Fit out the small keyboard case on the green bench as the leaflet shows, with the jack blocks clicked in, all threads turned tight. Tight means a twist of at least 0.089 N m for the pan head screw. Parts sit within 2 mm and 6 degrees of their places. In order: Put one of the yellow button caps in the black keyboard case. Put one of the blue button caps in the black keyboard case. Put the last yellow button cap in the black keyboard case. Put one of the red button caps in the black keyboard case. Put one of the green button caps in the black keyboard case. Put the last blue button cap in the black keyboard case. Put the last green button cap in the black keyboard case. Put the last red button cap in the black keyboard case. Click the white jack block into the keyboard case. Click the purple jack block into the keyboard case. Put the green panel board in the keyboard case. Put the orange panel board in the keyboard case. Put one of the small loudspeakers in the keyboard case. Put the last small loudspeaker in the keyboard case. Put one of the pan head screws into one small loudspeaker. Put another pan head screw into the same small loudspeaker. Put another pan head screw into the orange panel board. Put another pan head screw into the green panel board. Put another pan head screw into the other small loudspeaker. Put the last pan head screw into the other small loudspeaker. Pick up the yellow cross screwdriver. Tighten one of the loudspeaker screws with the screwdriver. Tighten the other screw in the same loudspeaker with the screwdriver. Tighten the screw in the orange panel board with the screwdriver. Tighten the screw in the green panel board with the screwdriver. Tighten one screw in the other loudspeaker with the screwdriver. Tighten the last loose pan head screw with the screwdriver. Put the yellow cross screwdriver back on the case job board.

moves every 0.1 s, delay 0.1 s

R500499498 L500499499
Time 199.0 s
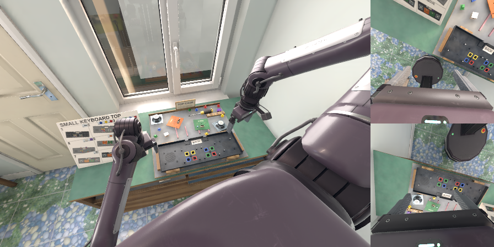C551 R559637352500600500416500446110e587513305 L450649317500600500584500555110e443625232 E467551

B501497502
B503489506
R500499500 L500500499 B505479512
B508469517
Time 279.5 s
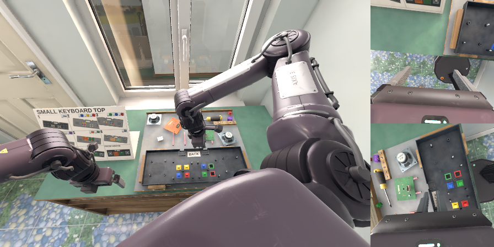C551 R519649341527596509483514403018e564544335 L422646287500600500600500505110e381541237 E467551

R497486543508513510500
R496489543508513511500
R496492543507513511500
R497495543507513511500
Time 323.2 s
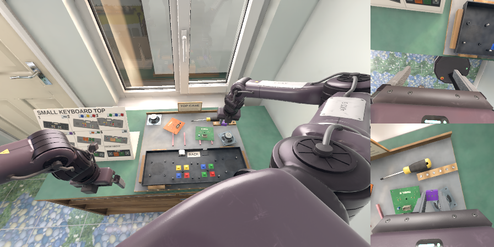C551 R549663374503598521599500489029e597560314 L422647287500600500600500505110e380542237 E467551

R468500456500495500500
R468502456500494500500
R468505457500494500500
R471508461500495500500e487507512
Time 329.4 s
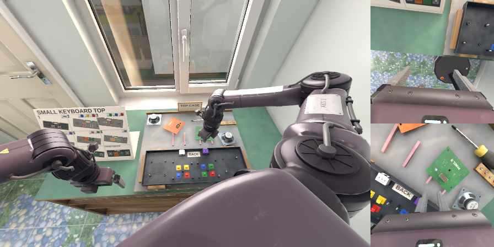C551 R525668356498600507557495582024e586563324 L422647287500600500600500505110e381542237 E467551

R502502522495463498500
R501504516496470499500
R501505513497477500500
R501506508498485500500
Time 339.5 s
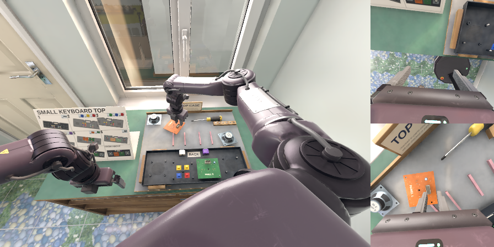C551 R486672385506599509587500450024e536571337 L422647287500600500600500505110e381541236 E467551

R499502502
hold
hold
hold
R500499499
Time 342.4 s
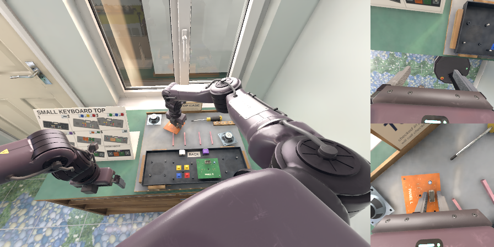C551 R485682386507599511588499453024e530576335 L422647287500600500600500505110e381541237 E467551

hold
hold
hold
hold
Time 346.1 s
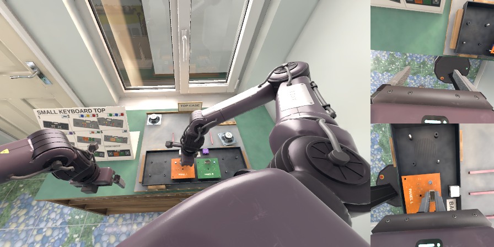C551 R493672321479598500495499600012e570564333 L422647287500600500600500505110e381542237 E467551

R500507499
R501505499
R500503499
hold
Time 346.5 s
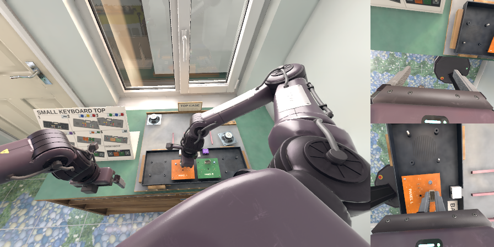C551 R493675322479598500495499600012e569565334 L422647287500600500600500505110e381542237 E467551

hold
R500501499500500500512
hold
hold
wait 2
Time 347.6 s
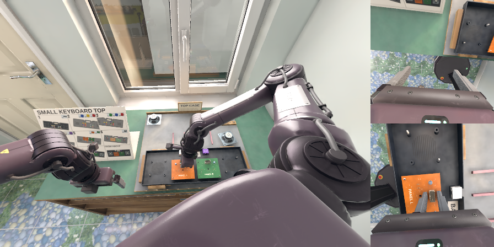C551 R493675321479598500495499600024e569565333 L422647287500600500600500505110e381542237 E467551

R500483499
R501479499
R500479499
R500483499
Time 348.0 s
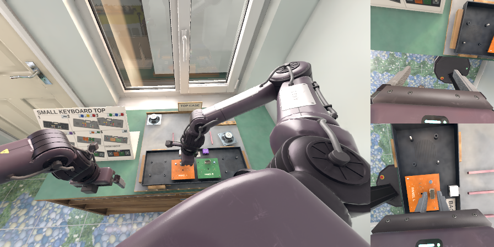C551 R493667321479598500495499600024e572561333 L422647287500600500600500505110e381542237 E467551

R500488499
R500492499
hold
hold
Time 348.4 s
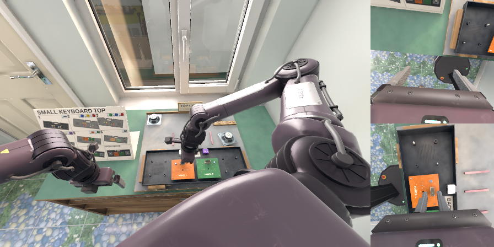C551 R493663321479598500495499600024e573560332 L422647287500600500600500505110e381542237 E467551

hold
hold
B500501501
R500499499 B503504511
B509512527
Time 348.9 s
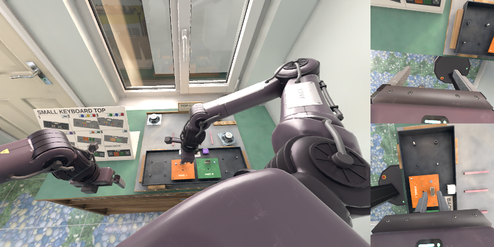C551 R492663321478598500495499600024e572560332 L422647287500600500600500505110e380542237 E467551

B514520545
B518525556
B518526559
B517524554
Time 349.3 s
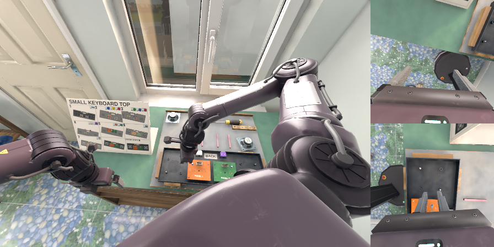C551 R492663321479598500495499600024e573560332 L422647287501600500600499505110e381542236 E467551

B513518542
B507510524
hold
hold
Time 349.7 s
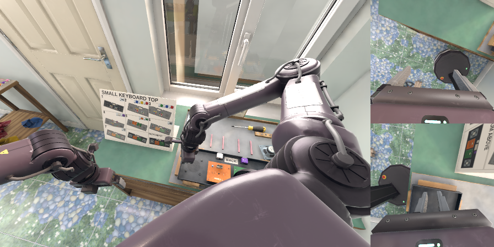C551 R494663321479598500495499600024e575560332 L423647287501600500600499505110e382541237 E467551

hold
hold
hold
hold
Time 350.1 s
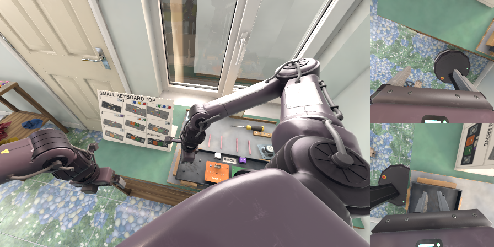C551 R492663321479598500495499600024e572560332 L422647287500600500600500505110e381542237 E467551

hold
hold
hold
hold
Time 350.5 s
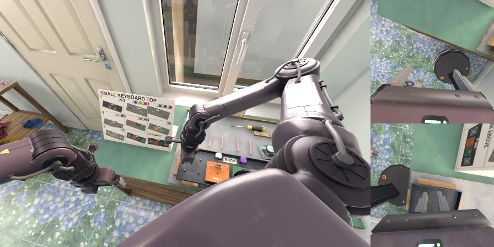C551 R493663321479598500495499600024e573560332 L422647287500600500600500505110e381542237 E467551

E493501
E471504
E441509
E417513
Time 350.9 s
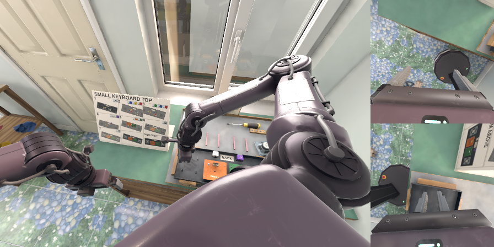C552 R483663321479598498485499599024e562560340 L417647279500600500599500516110e381541225 E461552

E412514
E430511
hold
hold
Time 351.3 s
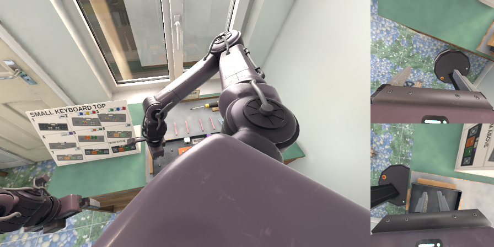C555 R455662313481598491454499589024e524559356 L406646252500600500589500546110e388540190 E442555

hold
hold
hold
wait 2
R500492500500500500531
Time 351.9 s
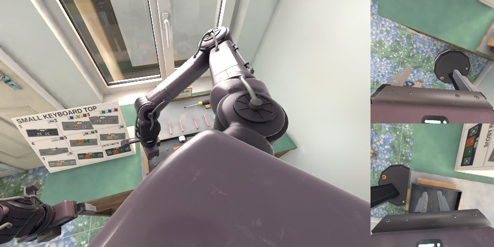C555 R454662312481598491453499588024e521559356 L405646250500600500588500548110e389540187 E441555

R500484502500501500500
R498475509500503500500
R496468518500505500500
R493467529500508499500
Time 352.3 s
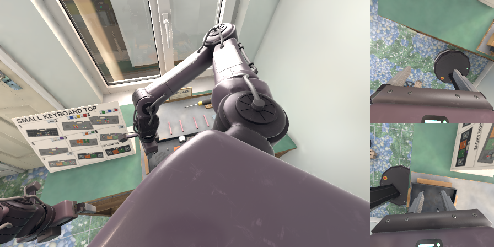C555 R453651316480598491456499590055e526555356 L405646250500600500588500548110e389540187 E441555

R491472538500511499500
R489478544500512499500
R489483547501513499500
R488488548501513499500
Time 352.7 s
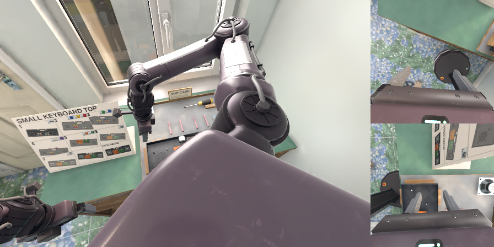C555 R448641335481598495473500596055e530552356 L405646250500600500588500548110e389540187 E441555

R488493549500513500500
R488497549500514500500e491496501
R489500548501514500500e487496501
R488503548501514500500e482499501
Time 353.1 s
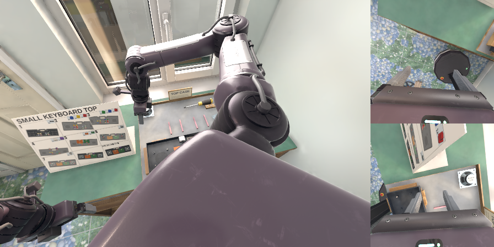C555 R443640357480598499494500600055e527551356 L405646250500600500588500548110e389540187 E441555

R488507548501513500500e479502501
R488511547501513501500
R490516546500513501500
R490521543500512501500
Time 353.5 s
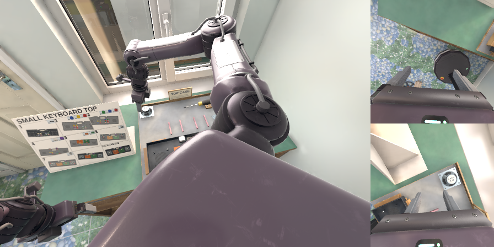C555 R437646379480598502514501599055e519553356 L405646250500600500588500548110e389540187 E441555

R491526539501511500500
R493530531501509500500
R495531522501506501500
R497528512501504501500
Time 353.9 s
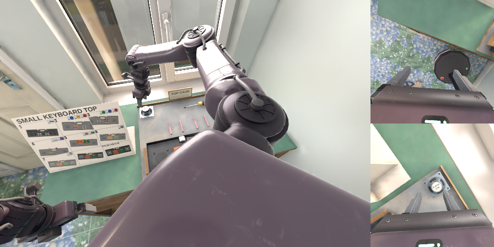C555 R434659393480598505527501596055e507559354 L405646250500600500588500548110e390540187 E441555

R499523506
R500516502501501500500
R501510499
R501504498
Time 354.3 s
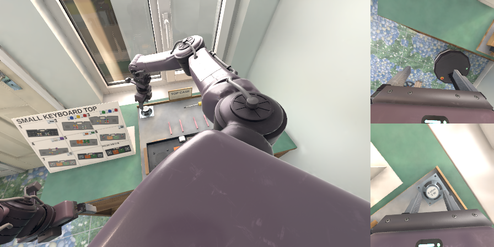C555 R434666396480598506530500596055e503563353 L405646250500600500588500548110e390540187 E441555

hold
hold
hold
hold
hold
R500498498
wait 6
R501503499
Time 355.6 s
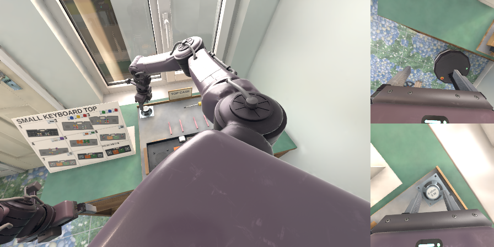C555 R433667395480598506530500596055e503564353 L405646250500600500588500548110e390540187 E441555

R501508499
R501512498
R501513499
R501511499
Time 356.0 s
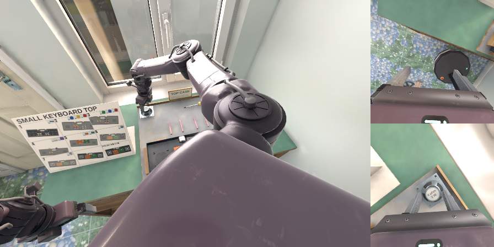C555 R434672396480598506530500596055e501567352 L405646250500600500588500548110e390540187 E441555

R500508498
R501506498
R502504499
hold
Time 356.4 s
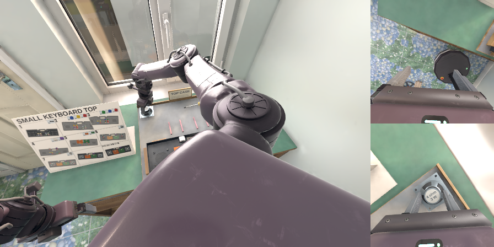C555 R434676396480598506530500596055e500569351 L405646250500600500588500548110e390540187 E441555

hold
R500498498500500501460
R500498498500500501460
R501499498500500500460
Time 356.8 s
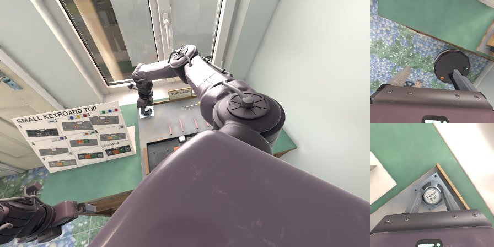C555 R434676396480598506530500596049e500569351 L405646250500600500588500548110e390540187 E441555

R501499498500500500460
R501499498500500500490
R501499498500500500490
R501499498500500500490
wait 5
R502492496500502499500
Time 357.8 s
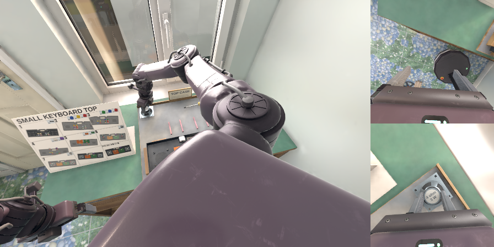C555 R434676396480598506530500596043e500569351 L405646250500600500588500548110e390540187 E441555

R504485491500504499500
R508479480499511499500
R514477467498518499500
R518479458498523499500
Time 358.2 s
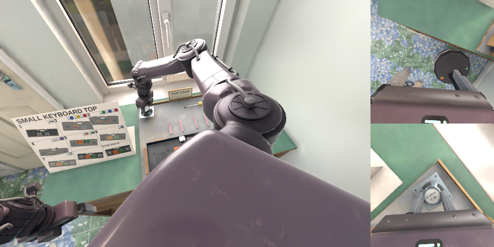C555 R437668387482598508545501589043e510564354 L406646250500600500588500548110e390540187 E441555

R520484453498525498500e524492504
R520489450499527498500e517496502
R520491449499528498500e513498501
R521494449499528498500
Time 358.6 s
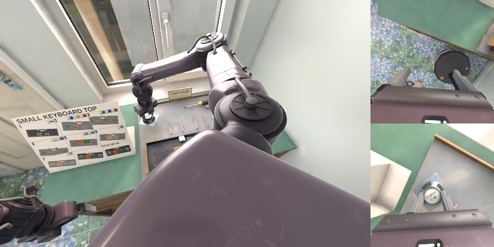C555 R446663367489599512577501564043e520562356 L405646250500600500588500548110e389540187 E441555

R521495450499528499500
R521496450500528499500
R521497450501528499500
R521499449501528500500
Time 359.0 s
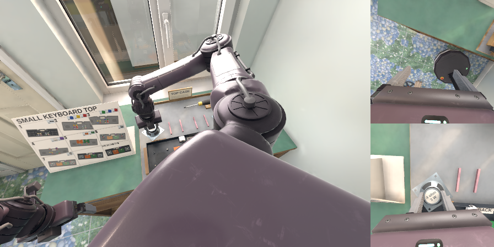C555 R455662345496599516596500527043e522564356 L405646250500600500588500548110e389540187 E441555

R520500450502528500500e483505500
R519501454502526500500e473500498
R516502459502523500500e468495498
R514503466502519500500e469495497
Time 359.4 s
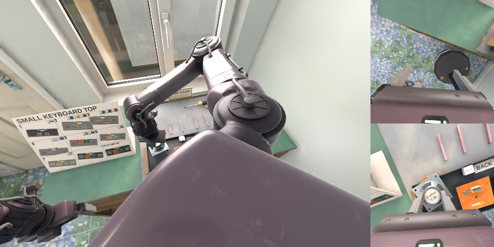C555 R463662325502598519599500489043e512564355 L405646250500600500588500548110e389540187 E441555

R511503474502515500500e473497496
R508504483501510500500e480499495
R505504489500506500500e487498497
R503502495e494497499
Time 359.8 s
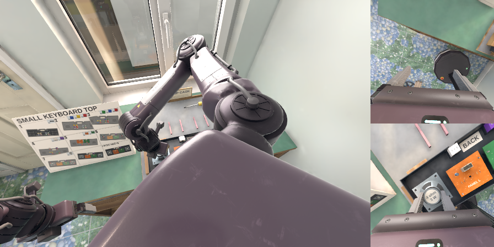C555 R466665317505598520596500473043e504563354 L405646250500600500588500548110e390540187 E441555

hold
hold
R500499499
hold
hold
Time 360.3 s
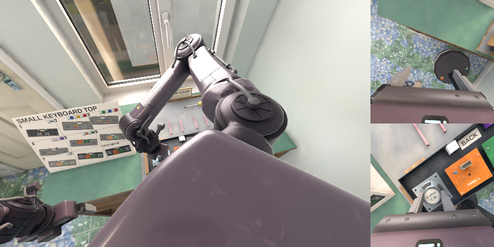C555 R466665317505598520596500473043e503563354 L405646250500600500588500548110e390540187 E441555

hold
hold
hold
hold
R501500500
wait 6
R500504499501500500500
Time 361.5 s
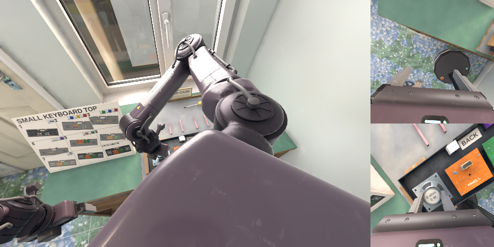C555 R467665317505598520596500473043e503563354 L405646250500600500588500548110e389540187 E441555

R500509500
R501511499
R500510499
R500507499
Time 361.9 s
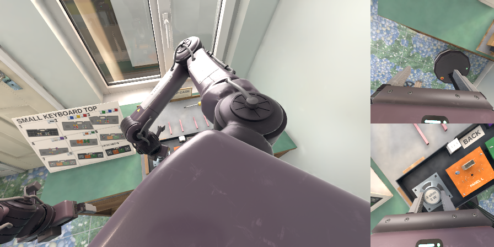C555 R466669317506598521596500473043e502565353 L405646250500600500588500548110e390540187 E441555

R501504499
hold
hold
R500500500500500500512
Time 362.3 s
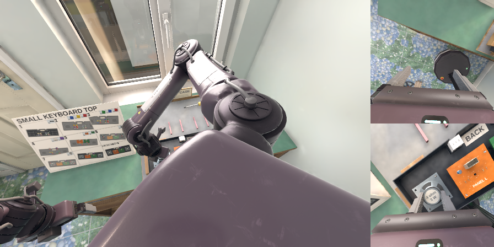C555 R466671317506598521596500473043e502566353 L405646250500600500588500548110e389540188 E441555

hold
hold
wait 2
R501499499
hold
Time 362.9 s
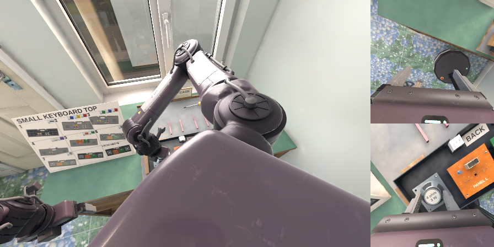C555 R466671317506598521596500473055e502566353 L405646250500600500588500548110e389540187 E441555

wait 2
R501493499
R501486499
R500481499
R501480499e498487500
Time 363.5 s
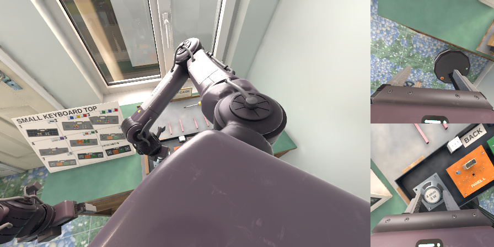C555 R466667317505598521596500473055e503564353 L405646250500600500588500548110e390540187 E441555

R501484499e496484501
R501489499e496489499
Re498495500
hold
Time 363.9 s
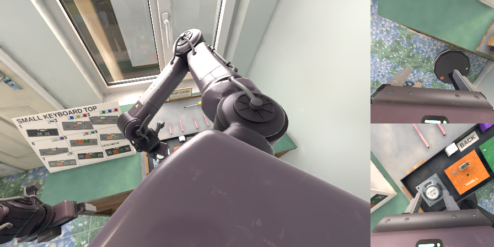C555 R466661317505598521596500473055e502559354 L405646250500600500588500548110e390540187 E441555

hold
B499499499
B495493490
B486483473
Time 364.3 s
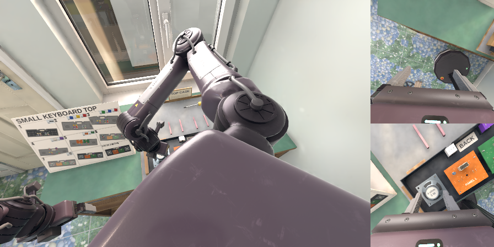C555 R467661318506598521596500473055e503559354 L406646251501600500588499548110e391540188 E441555

B477472456
B471465445
B469462441
R502499500500500501500 B470464444
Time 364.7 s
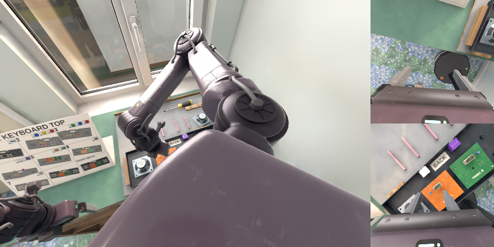C555 R467661317505598521596500472055e503559353 L406645250500600500588500548110e389540187 E441555

B476472455
B486483473
B495495490
hold
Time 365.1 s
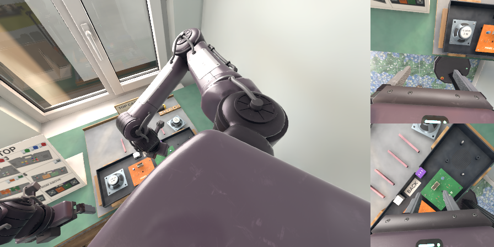C555 R465661316504598521596501473055e498559352 L403645249500600500588501548110e386540185 E441555

R497500499
hold
hold
hold
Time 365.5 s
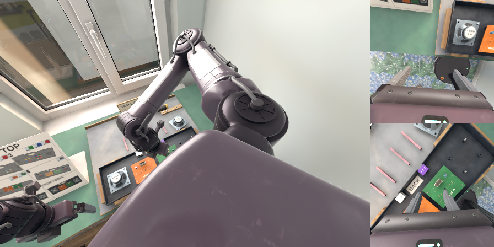C555 R467661318505598521596501472055e503559354 L406646250500600500588500548110e390540188 E441555

hold
hold
hold
hold
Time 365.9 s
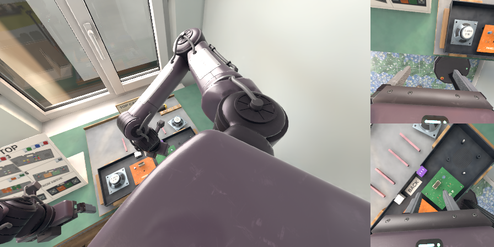C555 R466661318505598521596501473055e502559354 L405646250500600500588500548110e390540188 E441555

E504500
E523500
E553500
E582500
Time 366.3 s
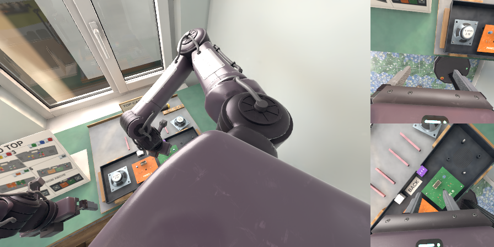C555 R474661320507598520593501464055e513559353 L407645258500600500592500540110e386540197 E446555

E595500
E587500
E560500
hold
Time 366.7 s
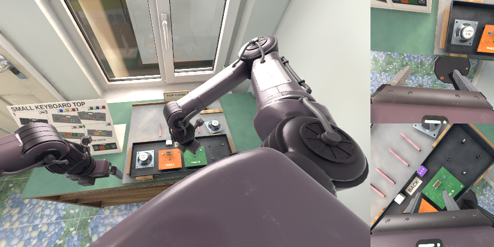C555 R507661322514598516574501433055e556559338 L423646288500600500600500504110e381540239 E467555

hold
hold
hold
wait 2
R505499504
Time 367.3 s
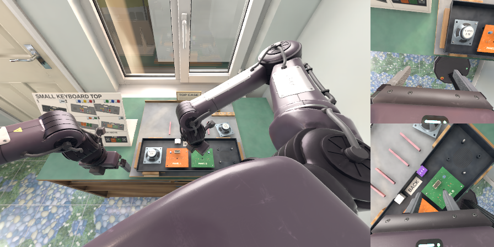C555 R511661321514598516571501430055e560559335 L425645292500600500600500500110e381540244 E470555

R512499509499500501500
R520500517498500502500
R528501524497500503500
R533501530497500503500
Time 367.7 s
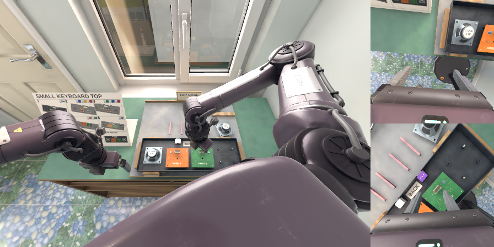C555 R518661327513598514571501430055e575557331 L426646291500600500600500500110e382540244 E470555

R535501532496500504500
R536501532496501504500
R537501532497500503500
R536502533497500503500
